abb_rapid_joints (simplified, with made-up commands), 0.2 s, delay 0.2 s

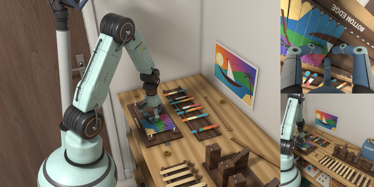R joints -32 21 125 -13 26 -47, 305 212 804, 0 0 -100, 0 100 0, 29, tips 0 -23 133, 20 11 133, -19 11 133. Torso joints 201. Base. Camera -3 -901 1691, 19 82 -54, 95 -28 -10
MoveAbsJ [-32.3,20.9,124.6,-12.6,26.1,-47.1], v10, fine, tool0;
g_MoveTo 29.3;
Set_thumb [0.0,-22.8,132.5];
Set_index [19.6,11.3,132.7];
Set_middle [-19.4,11.4,132.7];
Set_torso [200.7];
Set_base [0.0,0.0,0.0];

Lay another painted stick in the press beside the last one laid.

MoveAbsJ [-31.5,19.4,121.1,-10.5,30.9,-50.2], v150, fine, tool0;
g_MoveTo 30.1;
Set_thumb [0.0,-22.5,132.1];
Set_index [19.4,11.4,132.3];
Set_middle [-19.2,11.4,132.3];
Set_base [0.1,0.0,0.0];
